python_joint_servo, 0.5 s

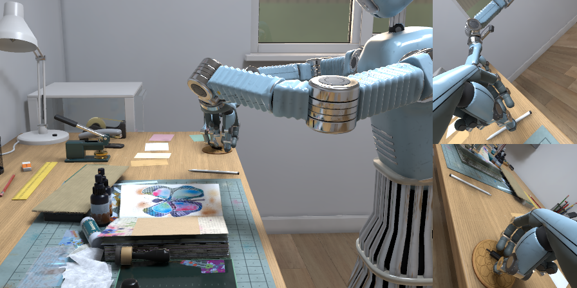R joints 22 82 -12 109 101 -44 -27, 541 -266 31, 0 0 -100, 71 71 0, 26, tips 18 69 124, 26 112 127, 7 111 127, -10 64 67, -21 61 59. L joints 81 57 -55 87 125 -73 -61, 535 36 97, -4 1 -100, 22 98 0, 21, tips 16 -70 128, 26 -108 127, 7 -108 127, -9 -63 71, -21 -61 63. Torso joints 228. Camera 635 1281 406, -5 -97 -24, -100 5 0
right.servo_j([0.385, 1.431, -0.203, 1.897, 1.755, -0.762, -0.473])
right.gripper.move(0.026)
right.move_thumb(0.018, 0.069, 0.124)
right.move_index(0.026, 0.112, 0.127)
right.move_middle(0.007, 0.111, 0.127)
right.move_ring(-0.010, 0.064, 0.067)
right.move_little(-0.021, 0.061, 0.059)
left.servo_j([1.405, 0.997, -0.961, 1.510, 2.189, -1.266, -1.070])
left.gripper.move(0.021)
left.move_thumb(0.016, -0.070, 0.128)
left.move_index(0.026, -0.108, 0.127)
left.move_middle(0.007, -0.108, 0.127)
left.move_ring(-0.009, -0.063, 0.071)
left.move_little(-0.021, -0.061, 0.063)
torso.move(0.228)

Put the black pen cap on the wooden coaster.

right.servo_j([0.377, 1.537, -0.048, 1.869, 1.915, -0.876, -0.493])
right.gripper.move(0.028)
right.move_thumb(0.016, 0.066, 0.127)
right.move_index(0.026, 0.111, 0.127)
right.move_ring(-0.009, 0.064, 0.071)
right.move_little(-0.020, 0.061, 0.062)
left.servo_j([1.427, 1.076, -0.914, 1.491, 2.250, -1.366, -1.087])
left.move_thumb(0.016, -0.071, 0.127)
left.move_index(0.026, -0.107, 0.127)
left.move_little(-0.020, -0.061, 0.063)
